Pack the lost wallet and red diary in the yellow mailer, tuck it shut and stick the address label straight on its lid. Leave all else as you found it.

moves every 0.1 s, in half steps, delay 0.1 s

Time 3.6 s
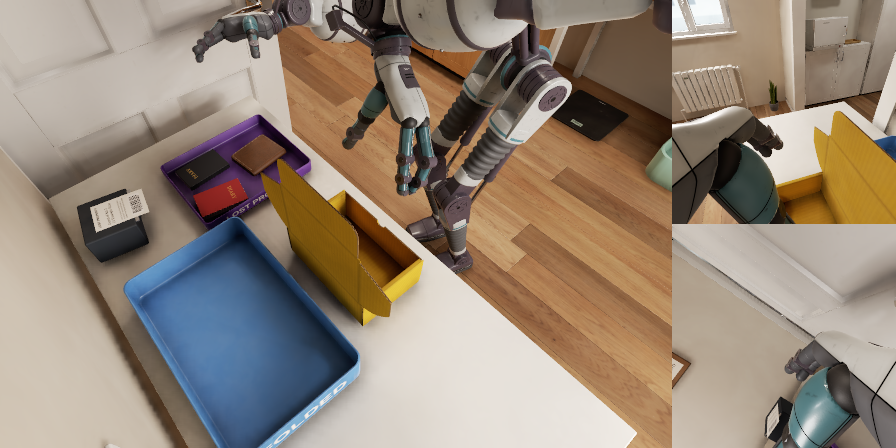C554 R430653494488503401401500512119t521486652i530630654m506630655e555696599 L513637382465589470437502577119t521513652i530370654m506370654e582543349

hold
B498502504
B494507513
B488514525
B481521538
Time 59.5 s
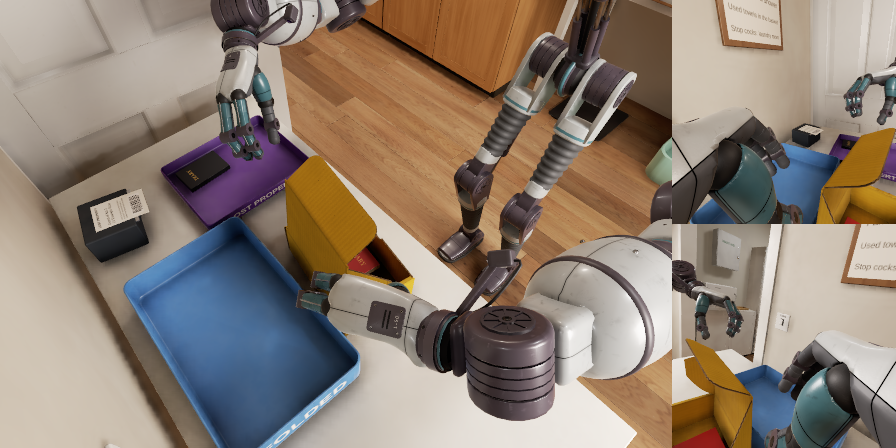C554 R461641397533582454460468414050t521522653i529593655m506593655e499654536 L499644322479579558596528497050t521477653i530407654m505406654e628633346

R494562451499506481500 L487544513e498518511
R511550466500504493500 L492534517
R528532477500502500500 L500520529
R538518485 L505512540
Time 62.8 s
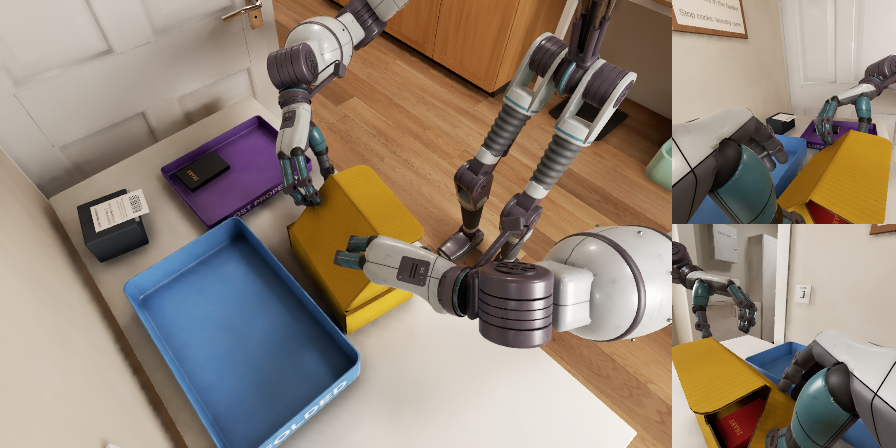C554 R487668396536582455454473415050t521523653i530594655m506593655e513669546 L513653344485586549596525486067t521485653i530399654m506399654e649642346

R495520518516544484500 L484462527483474461500
R495518518516544484500i500498499 L482480541483474461500
R496518515516544484500 L479492552483474461500
R499520510516542484500 L478496553483474461500
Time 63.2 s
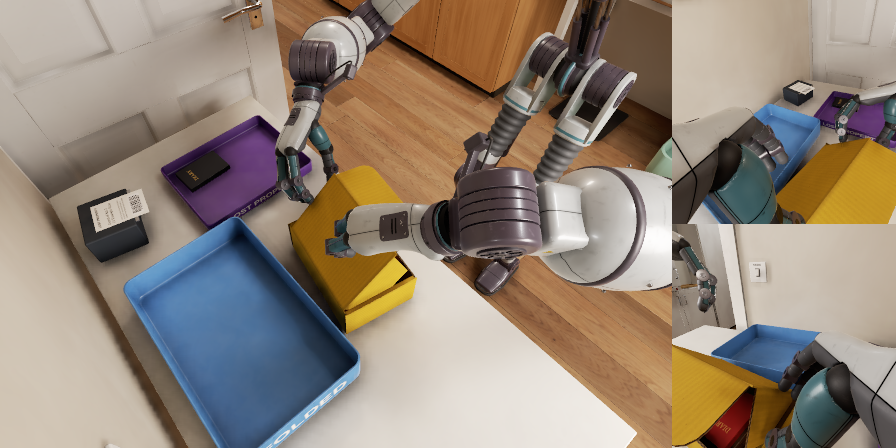C554 R486671400531583453427488433050t521523653i530594655m506593655e519674547 L511644348503593537600496504067t521485653i530399654m506398654e643628340

R503528498516538487500 L478498553483474461500
R510532486514532488500i500501501 L478502553483476461500
R511536483509522492500 L474512555483476461500
R507532488507512496500 L471522553485476462500
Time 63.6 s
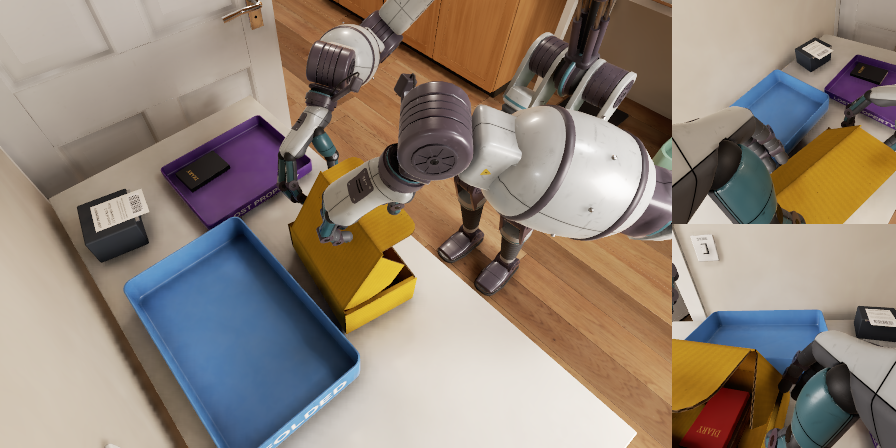C554 R486678400526584452410504457050t521523653i530593654m506593655e526681538 L507644361526592528590466527067t521486653i530399654m506398654e623619342

R504526495 L472532548485480467500
R502516499 L480534542486484478500
R503512501500500500500 L506532534483490504500e509510499
L531528525478498529500e571526477
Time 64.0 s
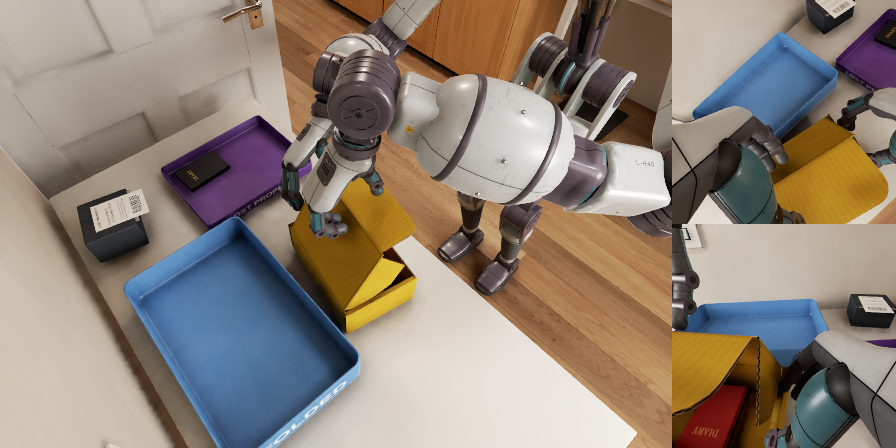C554 R486681399525584453408505460050t523523653i530593655m506593655e528682538 L503650371540589523577454544067t521485653i530399654m506398654e613617346

L544528519477502542500e600536474
Rt497500500 L539532519477502544500e600542481
Rt497499500 L528532517477500544500m499501500e593542489
Rt497499500 L520534516477500542500e583542495
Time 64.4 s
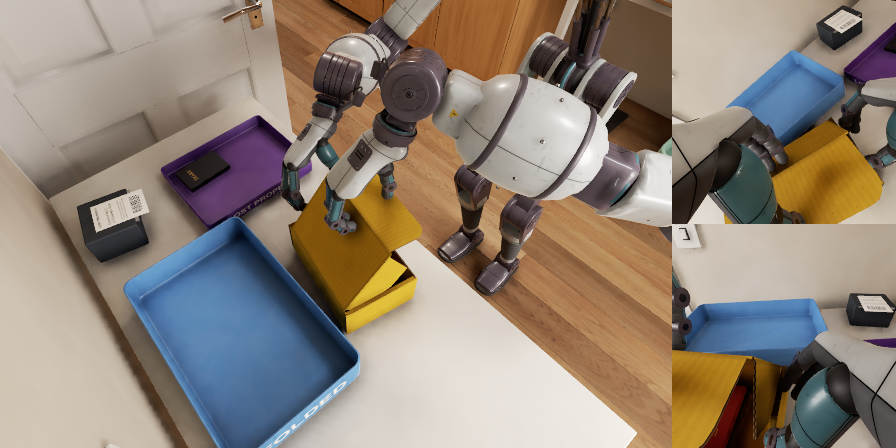C554 R487681399525584453408505461050t523524653i530594655m506593655e528682538 L510657374512599506586487549067t521485653i530399654m506398654e633625341

Rt497498500i500499499 L513530508478500539500
L505530504480502535500
L499532498482502531500
Rt497498500 L492532496484502527500
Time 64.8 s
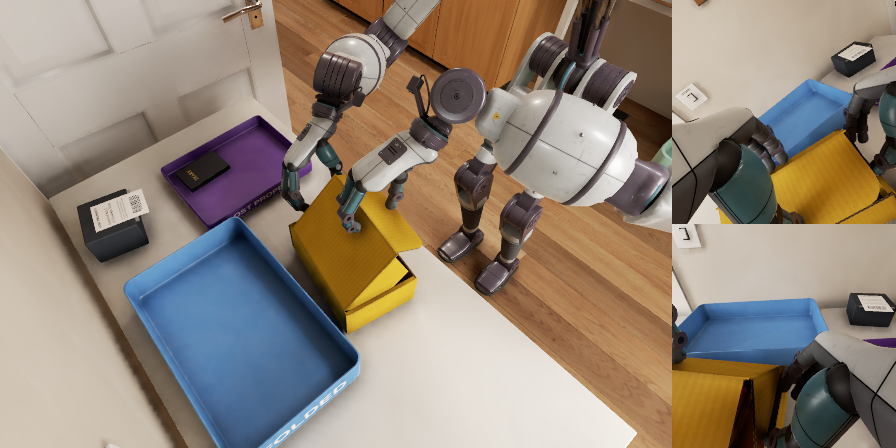C554 R487682399526584453408506461049t522524653i530593654m506593655e528682538 L511662375485598490585518549067t521486653i530399654m505399654e645633342

R501508497501500502500t496498500i500500501 L487532492491500518500t501499500
L483532489
Rt496497500 L481532489t501498500
Ri500501500 L481532489e492506503
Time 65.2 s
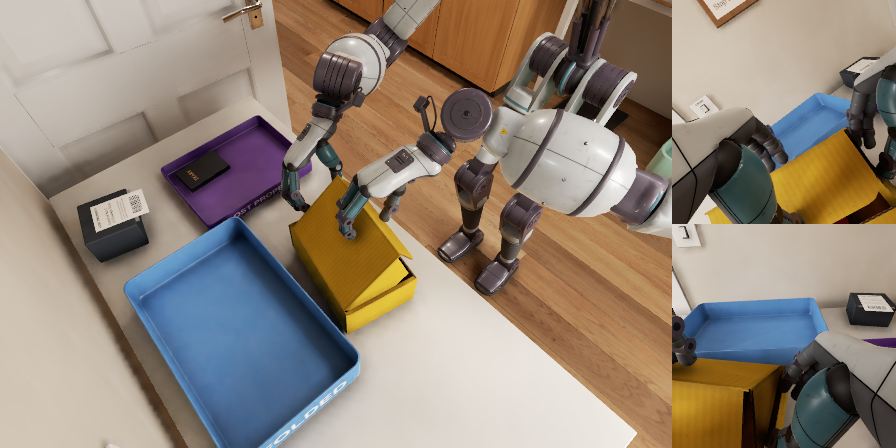C554 R487682399525585453408506461049t521523653i530592655m506593655e528681537 L508668374475596485583529548068t521487653i530399654m505399654e648638344

L486530490t501497500
L493528493
Rt498498500i500502500 L502526499498500504500t501496500
L507522503497500507500t500496500m501500500
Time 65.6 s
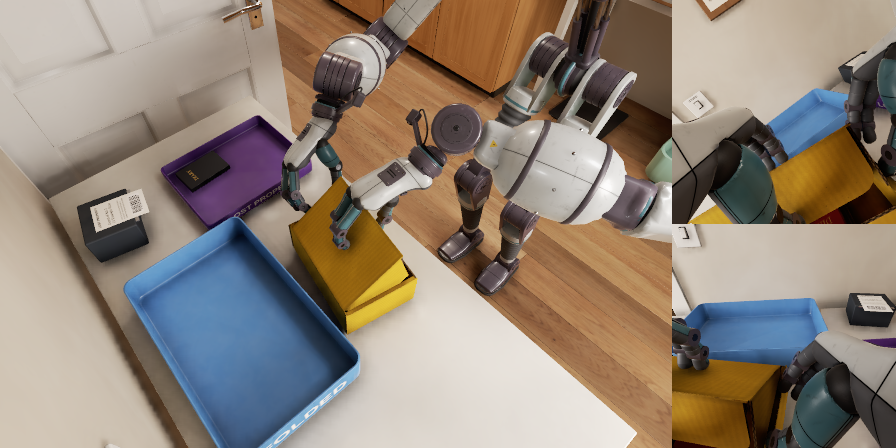C554 R487682399525585453408506461050t521523653i530592654m506593655e528682537 L506674372475596485583530548068t522487653i530398654m505398654e648640345

L511522505
L511520505498500501500t500495500
Li500503500
Lt500493500i500506500m500504500
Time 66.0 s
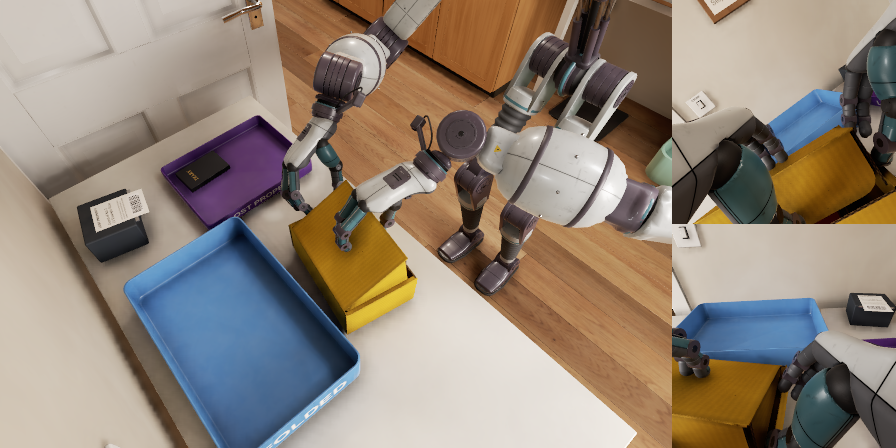C554 R487682399525585453408506461050t521523653i530593654m506593655e528682537 L508677373471594482582534547071t522487653i530396654m506395655e650642346

Rt499498501 L500506500t500494500
hold
Ri499502501
Rt500501500i500498500m500497500 L500504500503502498500t500497500i500503500m500503500
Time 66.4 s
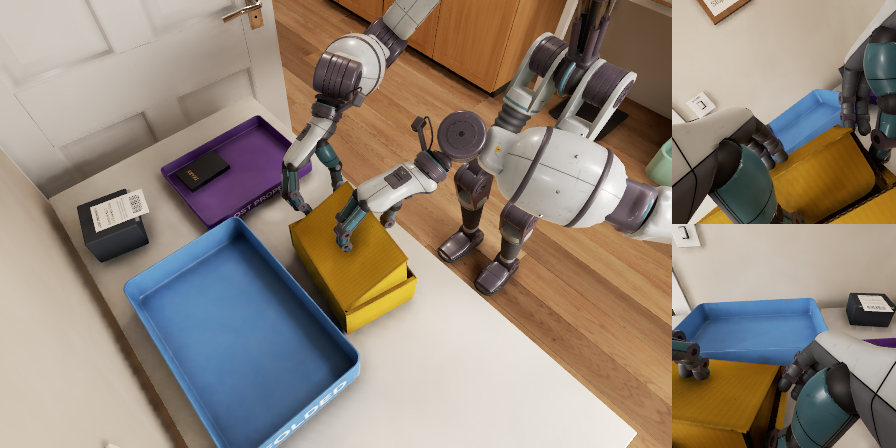C554 R487682399525585453408506461050t521523654i530594654m506593655e527682537 L508677373471594482582534547069t522486653i530397655m506396655e650642346

Rt500505500i500494500m500494500 L502502503506502494500t500499500i500501500m500501500
Ri500491500 L507500507508504490500t500501500i500499500m500499500
Rt500506500i500495500m500494500 L514500510
R502510496t500506500i500494500m500494500 L519500511t501500500i501500500m501500500
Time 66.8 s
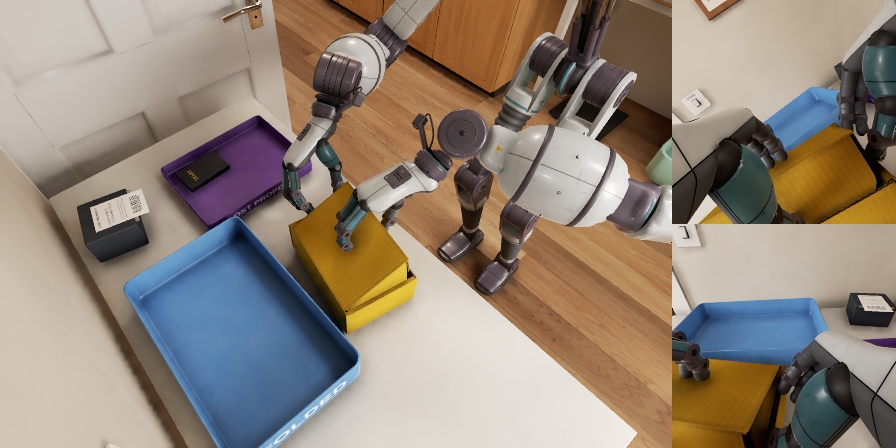C554 R487681399525585453408506461044t521524654i530588655m506588655e527682537 L509676374474596485584529546074t521487653i530394655m505393655e650641345

Rt500507500i500495500 L526502514502500496500t500501500i500501500m500501500
Rt500507500 L527504516503500493500t500504500i500498500m500498500
Rt500504499 L527508516503500493500t500508500i500495500m500494500e509492496
Rt500511498i500494499m500497499 L524510515504500492500t500511500i500491500m501490499
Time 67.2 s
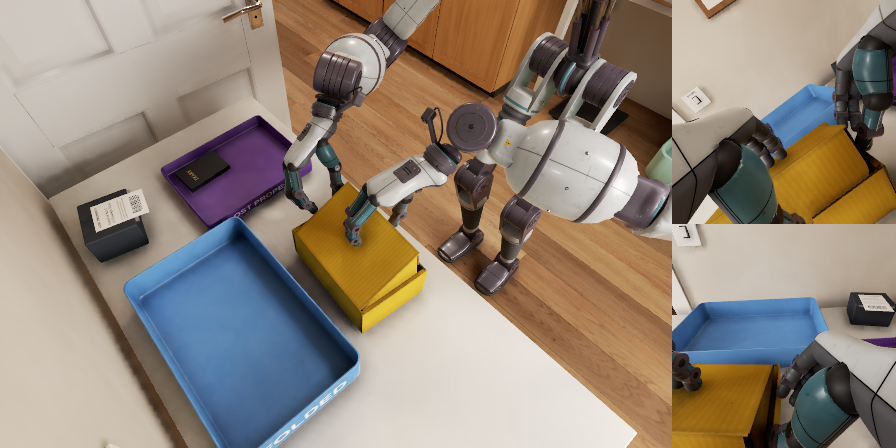C554 R487682399526585453408506460035t522528654i530583655m506583655e527682537 L515676377477596486584527547082t521490653i530389654m505388655e653640344

Rt499506499i500499500m500501500 L521512513504500492500t500512500i500489500m501488499
R499504498t499507499i500501500m500501500 L517514511506500491500t500512500i500490500m501487499
R495488503i500503500 L514518507507502488500t500509500i500492500m500488499
R482474509499502506500t499504500 L511522505507502488500i500495500
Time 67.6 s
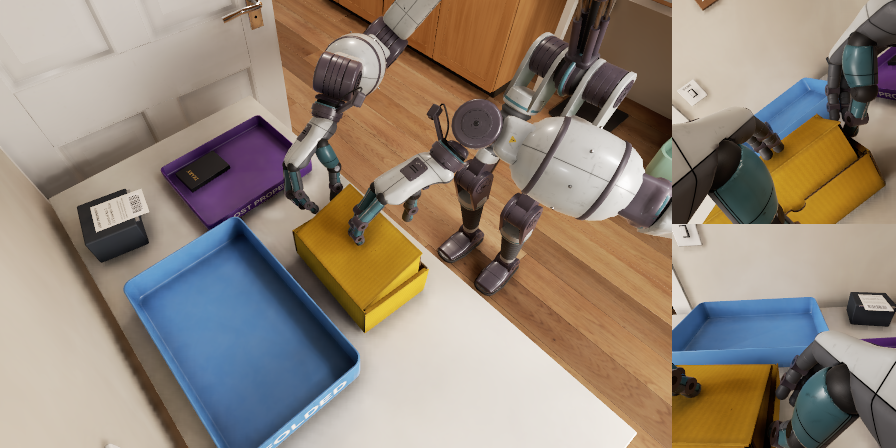C554 R487681399526585453408506461028t521534653i530582655m506583654e527681538 L519678380482598489586521547113t521505653i530372654m506372654e654640344

R451464516499508517500t500501500 L509522503505500489500t500502500
R421466521501512526500t500499500 L508520504505500489500i500502501m500500501
R403470521500516533500t500498500 L508516504504500492500i500504501m500503501
R400476519498518537500 L508514504503500493500i500506501m500505501
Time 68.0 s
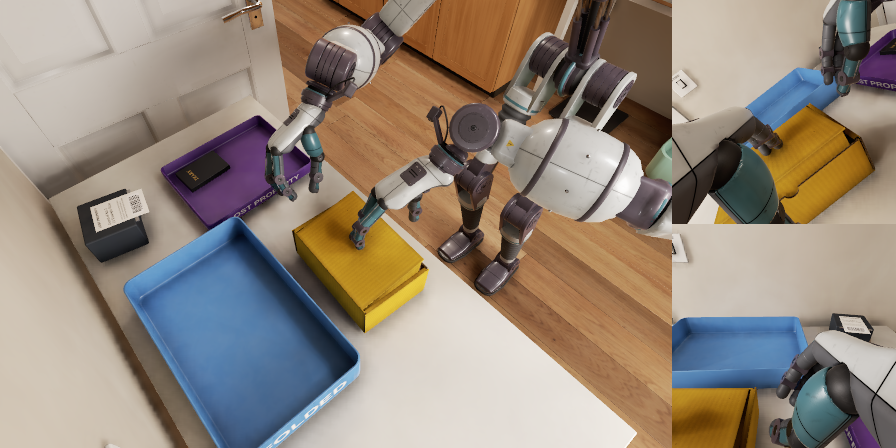C554 R471674404507587452406490468028t521534653i530583654m506583655e523678539 L520681381487599492587515548119t521507653i530370653m506367653e654640344

R398480517498518537500 L507514503i500506501m500507501
R396482516498518537500e488490508 L504506502m500507501
R395490515500518536500 L505490504i501503501m500508501
R395500515499516534500 L504472499502504499500i501503501m500507501
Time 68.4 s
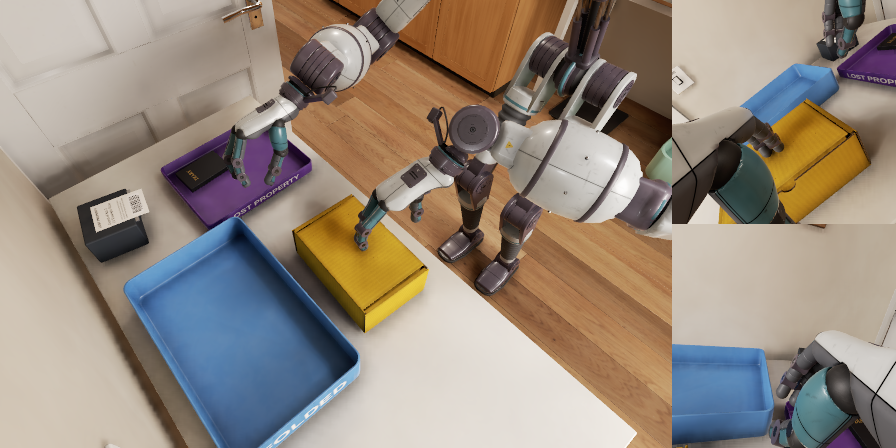C554 R451670407482586452408468479029t521534653i530583654m506583655e521677541 L521682381488599492587514548114t521507653i530375654m506372654e654640344

R395510512499516534500 L500456486501518497500i500501500
R394516510498516533500 L496454472499534496500m500501500e517444472
R395522508499514532500 L489468462498544497500e523438470
R393526509499514532500 L487484456498550497500
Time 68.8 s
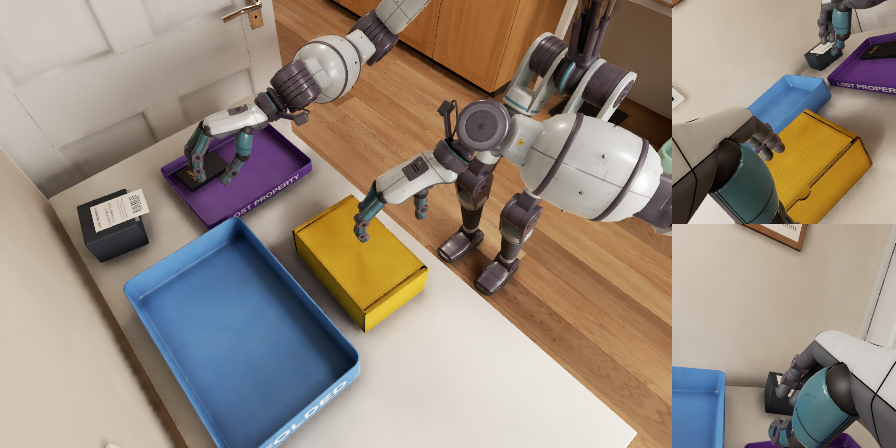C554 R425672410455578456417445489029t521534653i530583654m506583655e521677537 L521674377489599493595512528110t521507653i530377655m506377655e657630339

R393528509498514530500e506506462 L485490452498552497500
R396532506498514530500e508506454 L485490452498554497500m500499500
R402534505497514528500e510506443 L485490452496554498500
R418542499499512524500e513506436 L484488451496552498500
